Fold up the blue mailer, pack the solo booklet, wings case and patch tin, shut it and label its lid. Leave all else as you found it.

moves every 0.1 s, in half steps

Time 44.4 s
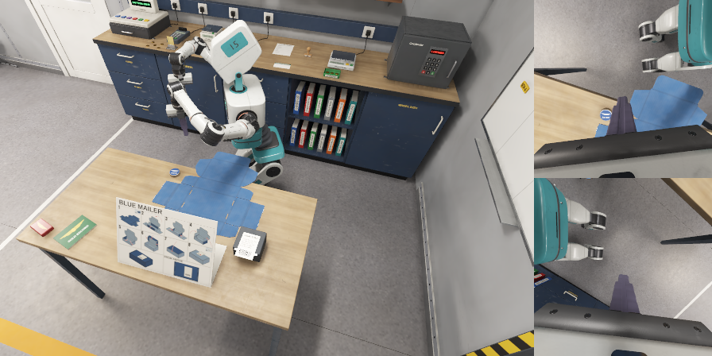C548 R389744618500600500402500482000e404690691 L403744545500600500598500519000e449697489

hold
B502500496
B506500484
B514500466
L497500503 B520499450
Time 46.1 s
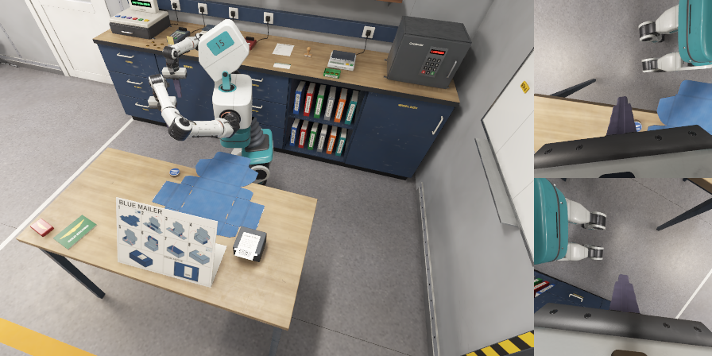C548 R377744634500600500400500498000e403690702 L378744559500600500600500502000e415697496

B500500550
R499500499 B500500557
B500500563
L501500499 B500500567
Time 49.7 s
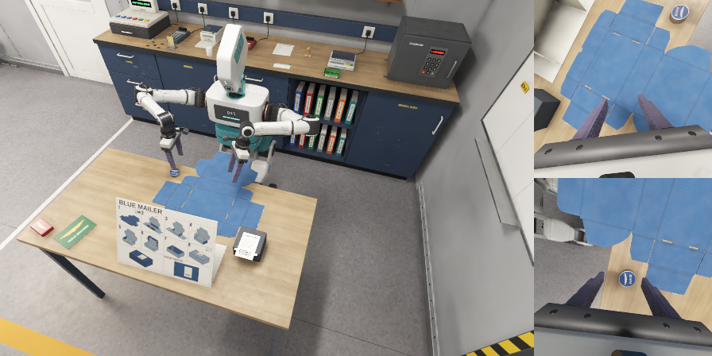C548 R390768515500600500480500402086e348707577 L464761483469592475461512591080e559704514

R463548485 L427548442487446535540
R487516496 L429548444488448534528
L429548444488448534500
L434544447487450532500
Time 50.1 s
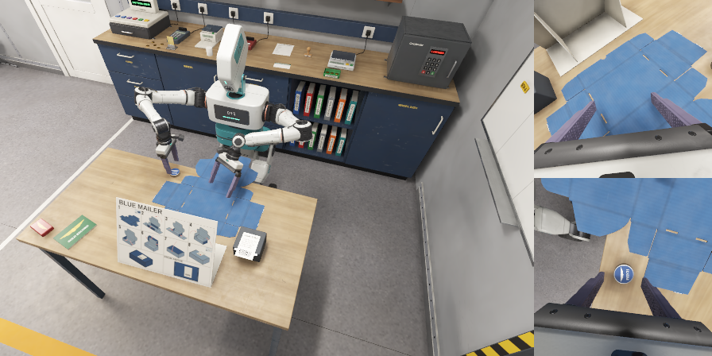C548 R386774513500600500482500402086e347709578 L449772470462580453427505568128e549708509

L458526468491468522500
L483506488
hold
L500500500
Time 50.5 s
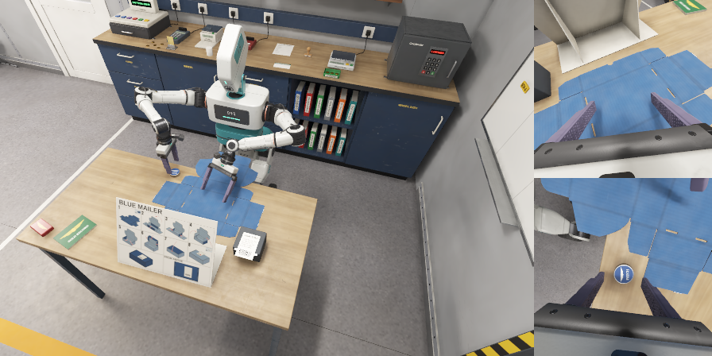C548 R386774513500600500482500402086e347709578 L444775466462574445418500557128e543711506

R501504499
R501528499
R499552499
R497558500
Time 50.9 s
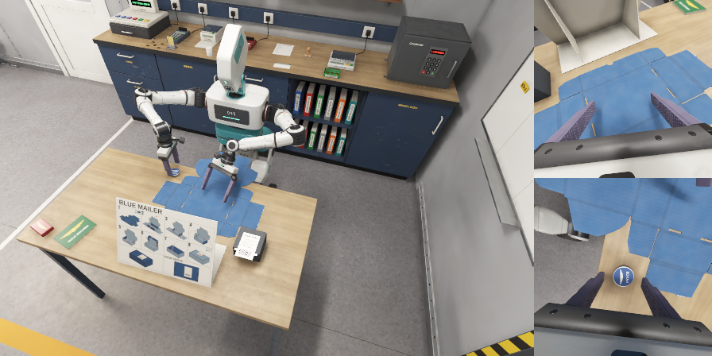C548 R386778513500600500482500402086e346711577 L444775466462574445418500557128e543711506

R500548500
R500526500
R500508500
hold
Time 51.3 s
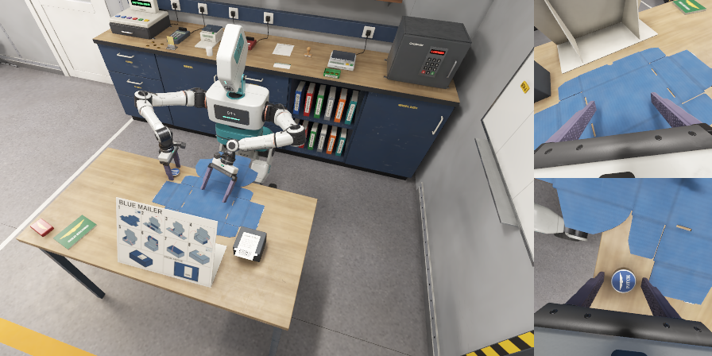C548 R386786513500600500482500402086e346714577 L444775466462574445418500557128e543711506

R500500500500500500461
hold
hold
hold
hold
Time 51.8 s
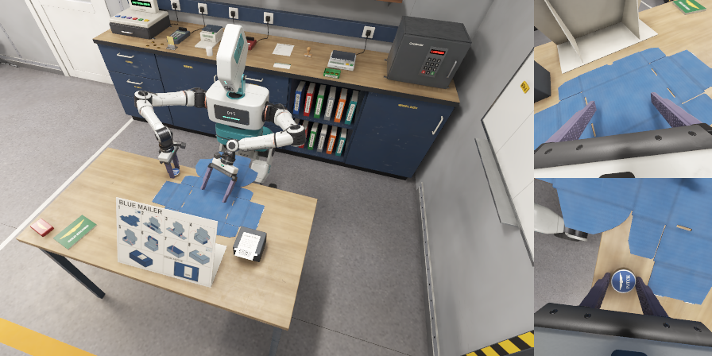C548 R386786513500600500482500402054e346714577 L444775466462574445418500557128e543711506

hold
hold
hold
R500462500500500500490 L499532501
R494430497 L499562501e490528490
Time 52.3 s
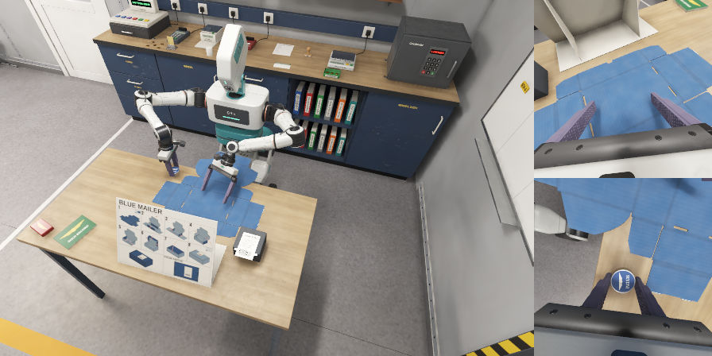C548 R385781513500600499482499402054e346713577 L444780466462575445418500557128e543712506

R465448484 L499560501e489524491
R433488473 L500538506
R416506467 L507520530
R411508466 L512520561
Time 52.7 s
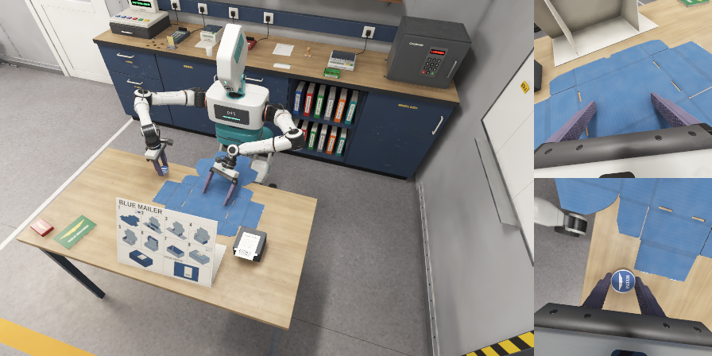C548 R371777507501600500482500402053e346713578 L444784469461572443418500557128e542716505

R413506467 L516520579
R414506466 L517522584e499496501
R416506465e510502482 L518520582e496494501
R421506468 L517522578e493496498
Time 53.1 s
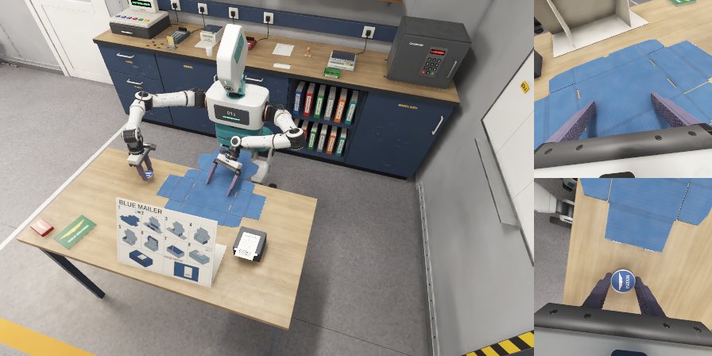C548 R355778501501600501482501402053e346715575 L446784483460571442417500556128e543715505

R452502479 L513522554
R485502493
hold
hold
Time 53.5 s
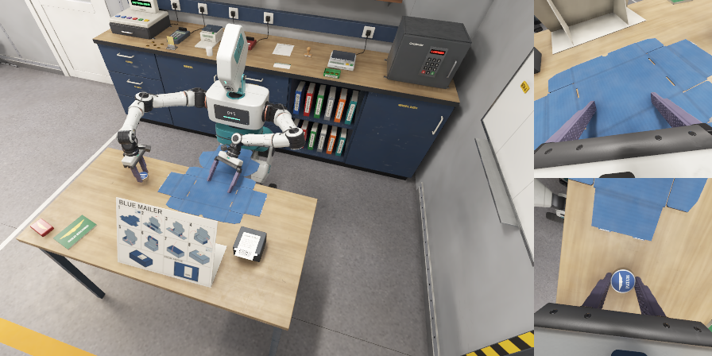C548 R349779498500600500482500402053e347715574 L447784488461572442417500556128e542714505

L509520533507506496500
L515520550507510496500
L512522541
hold
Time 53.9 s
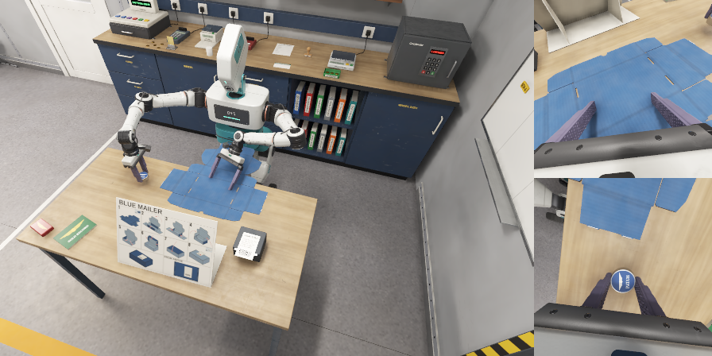C548 R349779498500600500482500402053e347715574 L449784493459572444420500560128e544715505

hold
hold
R499514499 L505520511507502496500
R499528499
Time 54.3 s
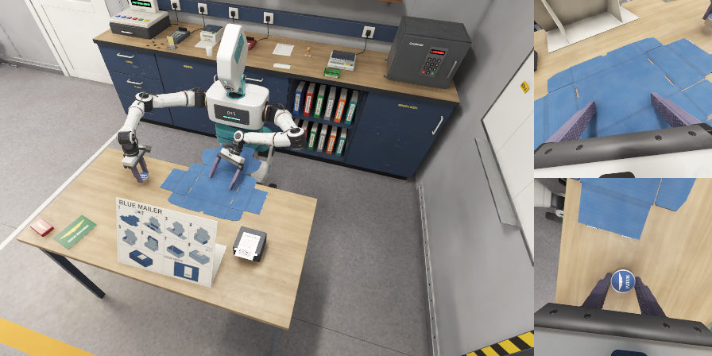C548 R349780498500600500482500402053e347715573 L449784494458572444420500560128e544715505

R499536499
R501532499500500500523
R501520499
hold
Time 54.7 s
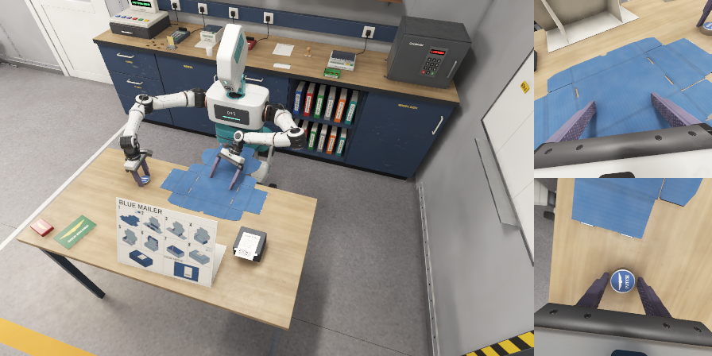C548 R349786498500600500482500402075e347718573 L449784494458572444420500560128e544715505

hold
R500500500
hold
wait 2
R499452499 L501496504
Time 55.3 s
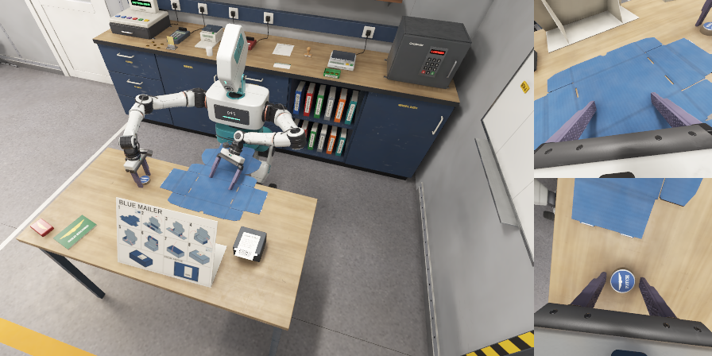C548 R348785499500600500482500402076e347718573 L449784494459572445420500560128e544715505

R507412496500500500540 L499476499506506494460e510474510
R548436478500500500540 L492472497503524497460e537480515
R588488459503500500540 L489486503501544499460e562500518
R610514447503498500540 L489498503501554501464e566506522
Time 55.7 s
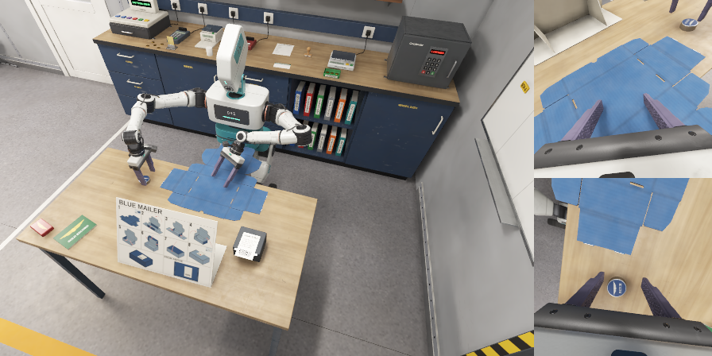C548 R358774494500600500482500402087e352713568 L447781494452575454432501573094e551712508

R610514447503498500540 L487498504501556501500
R608514448501500499520 L486496508500556500500
R608514448501500499500 L486498508500558500500
R606514448 L486498505500556500500
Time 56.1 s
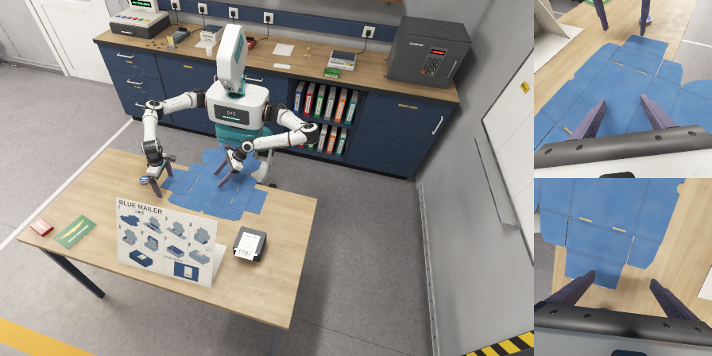C548 R385778481500600503483503402128e366714554 L444780496436575482473500596080e560712512

R606512448500498500500 L487496504499554501500
R606512448500498500500 L489498505500554500500
R607514449 L490500504500556500500
R594516454500500500500 L490504507500552500500
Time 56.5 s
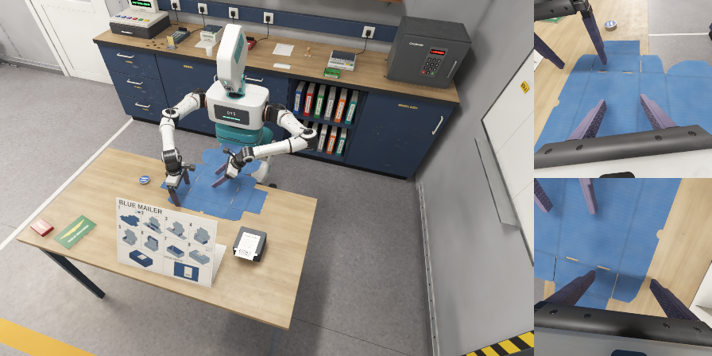C548 R408780470501600504483504401128e388717542 L442780496434575508512500599080e559719510

R577522462 L490508507499546501500
R547530477500498500500 L490516507499530501500
R516536490 L493524504
R499526496 L497532503
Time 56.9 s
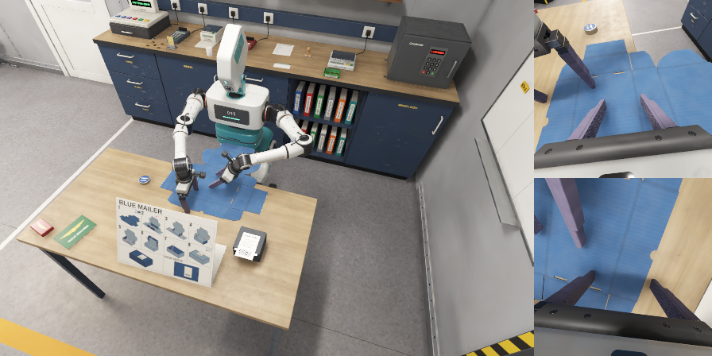C548 R416786466501600504484504401127e405724537 L440784497436574520529500596080e554725507

R499510499 L499536501
R499508499 L501528499
hold
L500528500
hold
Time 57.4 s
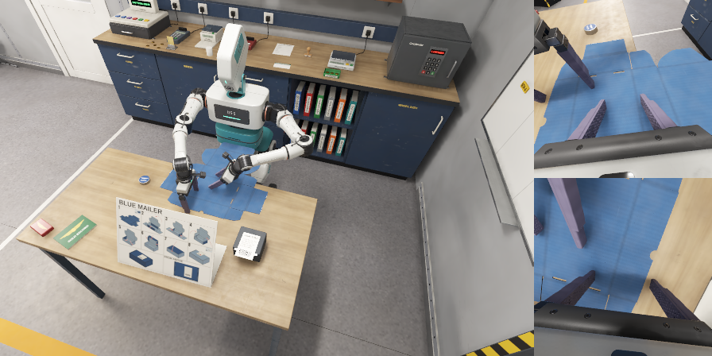C548 R417787466500600503484503401127e404724538 L440784497435573520529500596080e555727507

L501528499
R503508511
R508510526501502499500
R511508534
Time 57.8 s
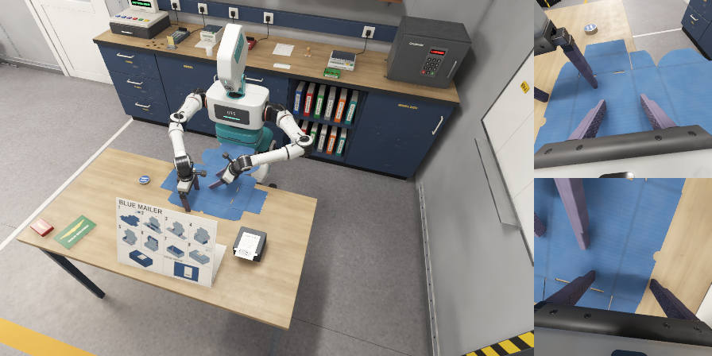C548 R417787469500600502483502401128e397722539 L440784497434573520529500596080e555727507

R509508527
R505504520503498489500 L500528500499500496500
R507500516500498475500 L500528497
R507496516501498466500e439506520
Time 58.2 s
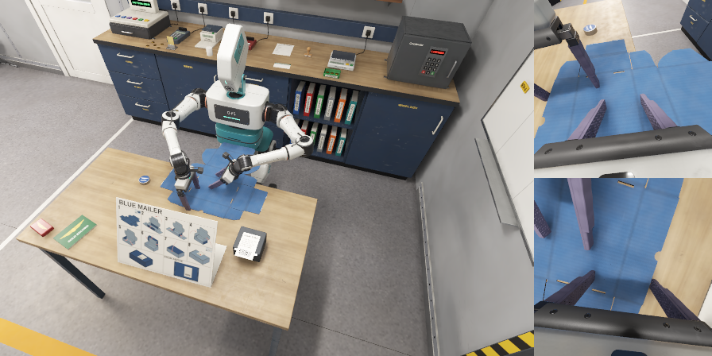C548 R417786470511599498482501402128e388721541 L440784498434573520530500595080e555727507

R507496516501498463500e440510522
R512496516501506463500
R520496514499518467500
R522494515502524479500
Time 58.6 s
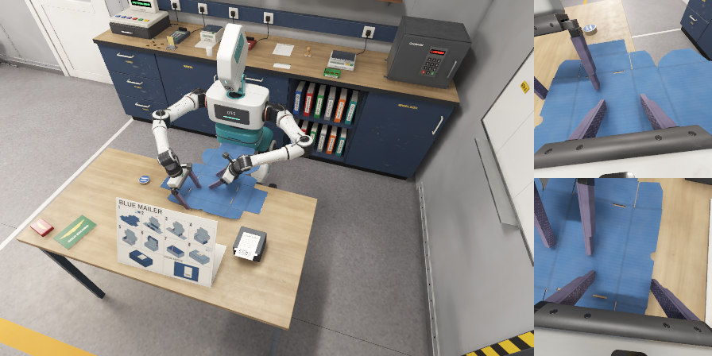C548 R419784470534594491472500404128e374723547 L440784498434573520530500595080e555727507

R522492515504524490500
R518486516506514497500
R512482521
R508476526509492497500
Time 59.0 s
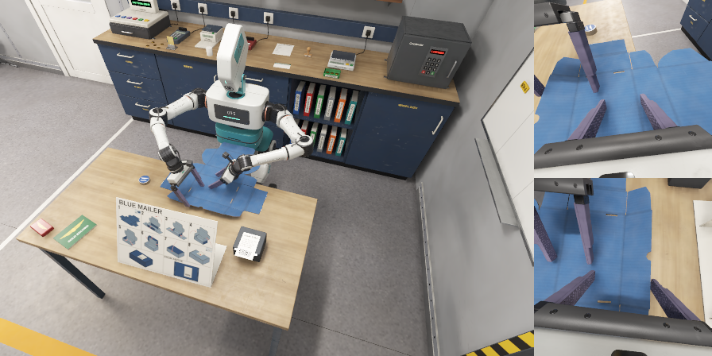C548 R421780471534593487463500407128e371721549 L440784498434573520530500595080e555727507

R505474528509486497500
R507472530507488499500
R509472530
R512474533
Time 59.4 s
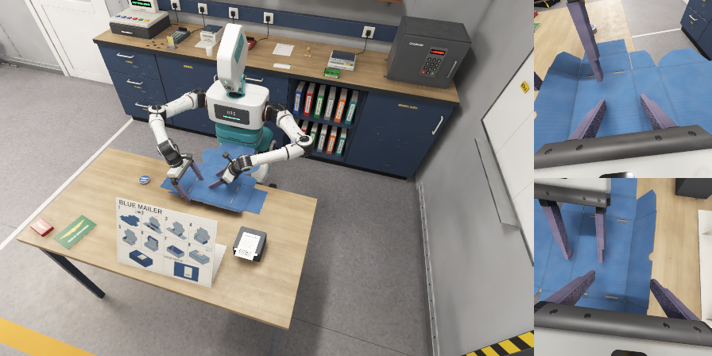C548 R422774476534593490469502405128e370719550 L440784498435573520530500595080e555727507

R515476536
R521482539504496499500
R528492540504496501500
R528502546504498501500
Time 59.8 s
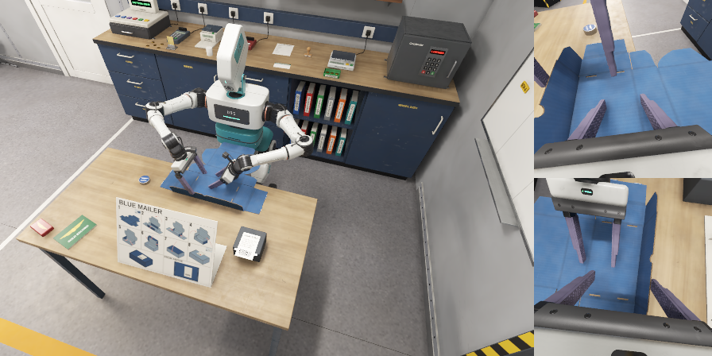C548 R426770483533594491469502405128e366716553 L440784498435573520530500595080e555727507

R522508551e477488522
R517518553e474496522
R516526551e476502521
R515536547e480512514
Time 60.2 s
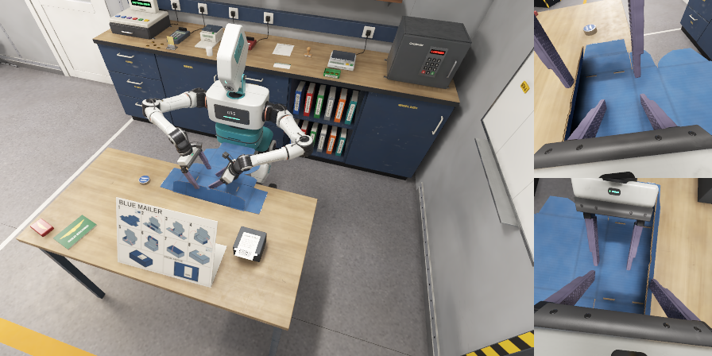C548 R430773494533594491470501405128e361714558 L440784498435573520530500595080e555727507

R512542538e483516511
R507534524
R504524516
L501528496
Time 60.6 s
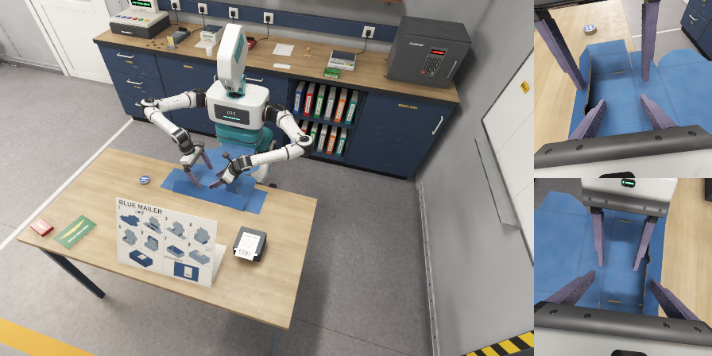C548 R431777497533594489469499405128e358715560 L440784498435573520530500595080e555727507

hold
hold
R497502497
R491478473
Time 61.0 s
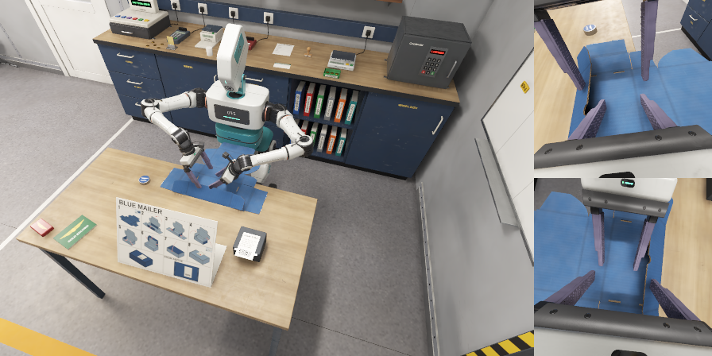C548 R430776496533594490470501405128e359715560 L440784498434573520530500595080e555728507

R484470449
R480480436504500499460
R476498426504500499460
R472510416503500500460
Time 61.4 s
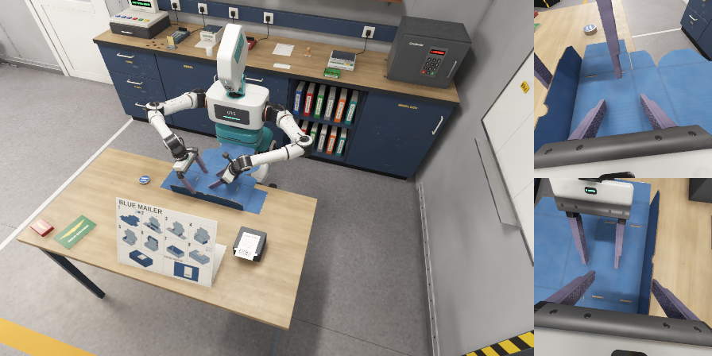C548 R426772482534594494470504405128e366716553 L440784498434573520530500595080e555728507

R450520431500500506500 L514504497494500497500
R417524460498500516500 L532468502487502501500
R424516485498500516460 L534454506487502504500
R463502497498502507462 L517468503e524516510
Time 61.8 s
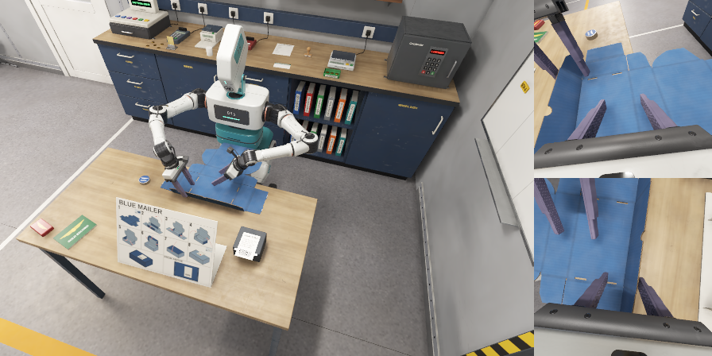C548 R412776475527596494470502405059e371718549 L445778498433573516531507595080e561725510

L503494500e504548499
Re497500503 Le497558497
Le496558499
Le496560501
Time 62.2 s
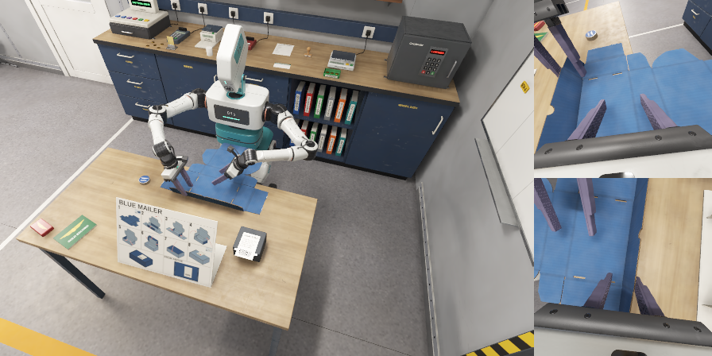C548 R412776474526596493469502405050e371718550 L445778498434573516531507595080e561737509

Le490558501
R500502500 Le489556503
Le484558504
Le480560505
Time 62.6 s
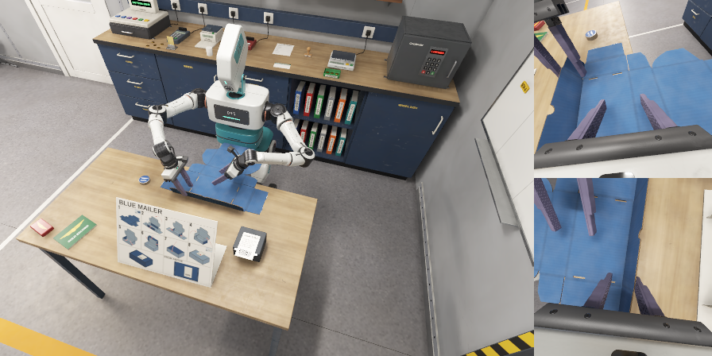C548 R412776474526596493469502405050e371718550 L445778498433573516531507595080e559749510

Le476562507
Le473562509
Le469560511
Le462560512
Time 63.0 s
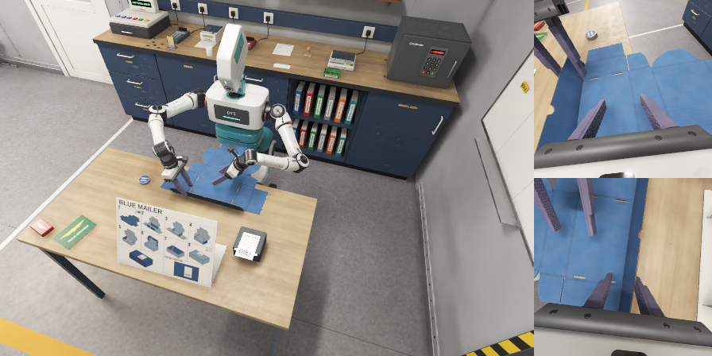C548 R412776474526596493469502405050e371718550 L445778498433573516531507595080e553762512

Le457560513
Le452558516
Le446556519
R480508500500500506500 L521490505491502506460
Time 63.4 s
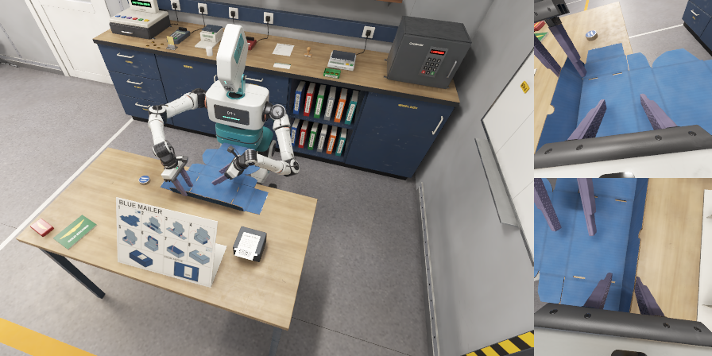C548 R412776474526596493470502405050e371718550 L445778498433572516531507595080e542775515

R445520495500498511500 L559470512477506514460
R431530497500500511500 L587466521463508522460e595522555
R445542503 L591480526456512529500e600546592
R466540505 L586496528454514530467e600550618
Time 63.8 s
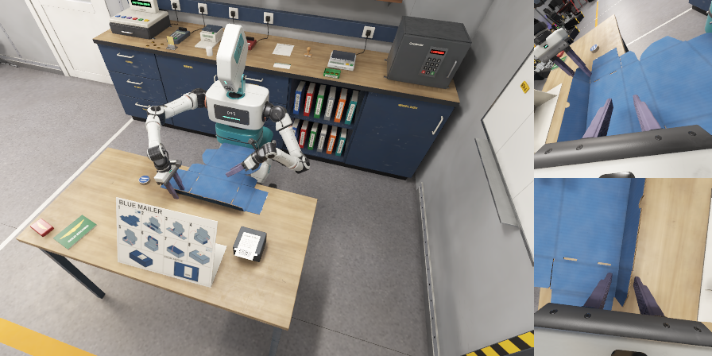C548 R399783474520598494470500405050e368720551 L463772503421562501532540586040e559782528

R486526503 L579502527456514529500e577552631
R497512500 L576504527456514529500e536564643
L580506528454512530500e507566654
L583508528454512530500e500548658
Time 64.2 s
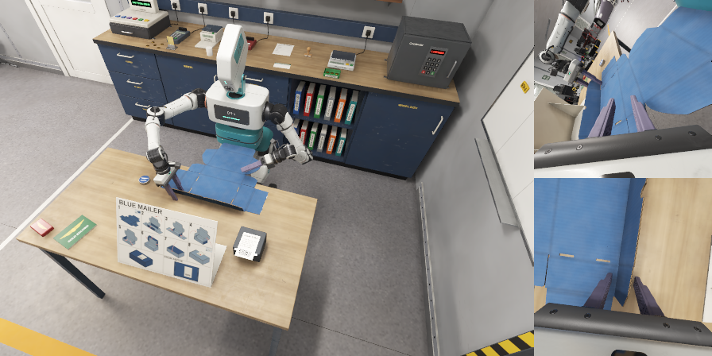C548 R398786474520598493470500405050e367722552 L481773509409541491526572564036e569795559

L580514528451512530500e480536650
L570524527450514532500
L543554522454514530500
L518576516460512528500
